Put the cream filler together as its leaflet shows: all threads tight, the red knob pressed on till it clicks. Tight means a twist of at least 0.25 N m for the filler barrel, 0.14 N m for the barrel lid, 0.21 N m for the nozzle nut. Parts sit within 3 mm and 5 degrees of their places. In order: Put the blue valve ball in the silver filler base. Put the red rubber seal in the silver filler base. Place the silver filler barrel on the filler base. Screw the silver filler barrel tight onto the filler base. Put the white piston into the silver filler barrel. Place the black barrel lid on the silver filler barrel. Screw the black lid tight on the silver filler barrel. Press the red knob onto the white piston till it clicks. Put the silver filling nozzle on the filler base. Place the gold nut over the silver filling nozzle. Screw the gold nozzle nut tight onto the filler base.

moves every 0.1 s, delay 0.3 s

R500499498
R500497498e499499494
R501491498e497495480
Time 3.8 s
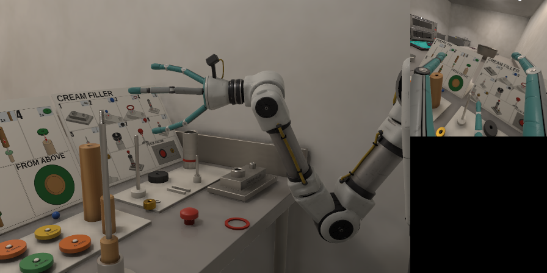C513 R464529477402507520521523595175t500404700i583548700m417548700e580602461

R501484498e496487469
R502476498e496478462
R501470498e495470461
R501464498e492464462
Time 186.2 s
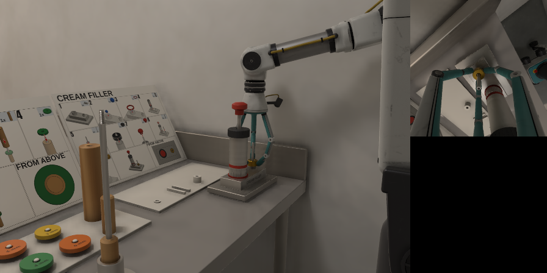C513 R534580510500600500490500400028t500479699i518510700m483510699e611483465

R500499498500570500500i488494496
R500498499500574500500
R500498498500572500500t500505499i491496498m507495498
R500498498500554500500t500502499i497499499m502498499
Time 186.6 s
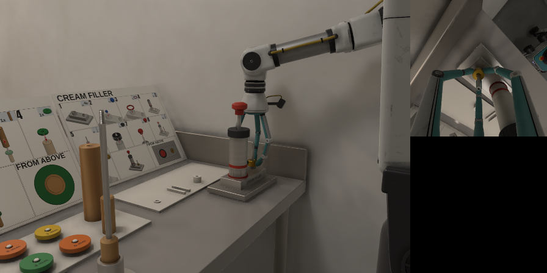C513 R534580510500600500447500415025t500481698i517509699m485510699e611483464

R500498498500530500500t500499500i501500500m500501500e498498501
R501498498500493500500t500499500i501501500m499501500
R501498498501462500500t500498500i502501500m499501500
R501498498501440500500t500498500i502501500m498501500
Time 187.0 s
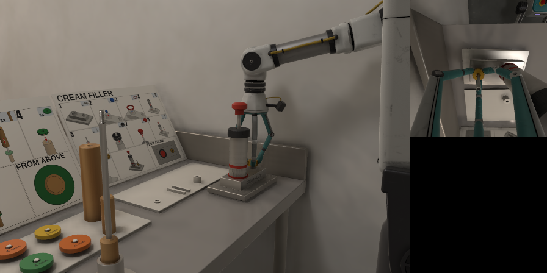C513 R534580510500600500408500460026t500480698i517509699m484510699e611484464

R500499499501429500500t500501500i500500499m500499500
R500499499500426499500t500503500i499500500m501499500
R500499499500428499500t500500501i498500501
R500498498500446499500t500503501i497499501m501499501
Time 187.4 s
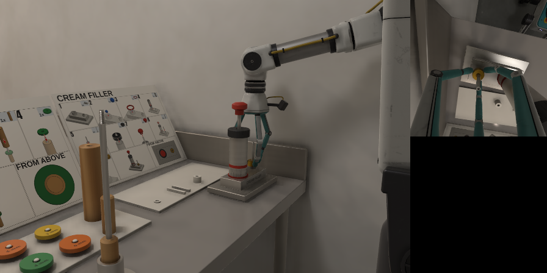C513 R534580510500600500428500430031t500477699i519510699m482511699e611483464

R500498498500470500500t500503499i495497498m505496498
R500498498500507500500t500508497i489494495m512493496
R500498499500538501500t500509497i487492495m514492495e500498500
R500498499500560500500t500509497i488493496m513493495
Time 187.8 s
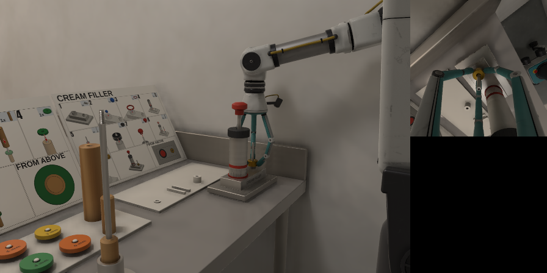C513 R534580510500600500490500400028t500480700i518510700m483510700e611483464

R500498499501571500500
R500498498500575500500
R501498498500572500500t500507498i490496497m509494497
R501498498500554500500t500502499i497499499m503498499
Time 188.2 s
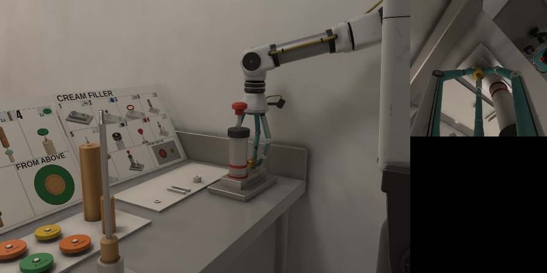C513 R534580510500600500456500410024t500481698i517509699m485509699e611483464

R501498498500529500500t500499500i501500500m499500500
R500498498500493500500i501501500m499500500
R500498498500462500500t500498500i502501500m499500500
R500498498500440500500t500498500m498501500e498498501
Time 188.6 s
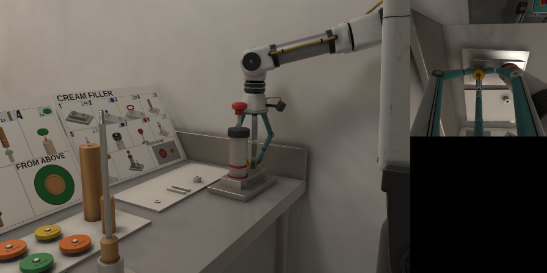C513 R534580510500600500407500463027t500480698i518509699m484510699e611483464

R500498498500430500500t500501500i500499500m501500500
R500498499501426500500i499500500
R501499498501428500500t500500501m501499500
R500498499500445500500t500502501i497500501m501499501
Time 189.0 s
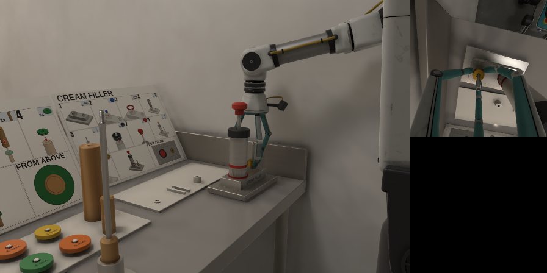C513 R534580510500600500428500430031t500478698i519510699m482511699e611483464

R500498498500470500500t500501500i498499500m502498499
R500498499500507500500t500506498i491495497m509494497
R500499498500539500500t500510496i486492494m515492494
R501498499500561500500m513493495
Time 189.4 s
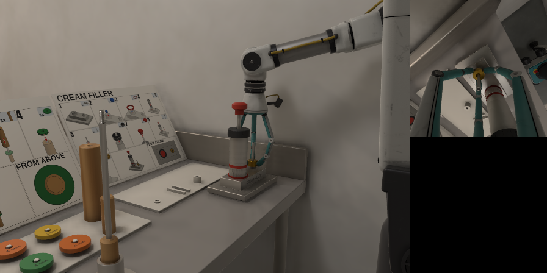C513 R534580510500600500491500400028t500479699i518510700m483510700e611483464

R501498499500571500500e498498501
R501498498500574500500m512492496
R500498498500572500500i486493495m513492495
R500498498500553500500
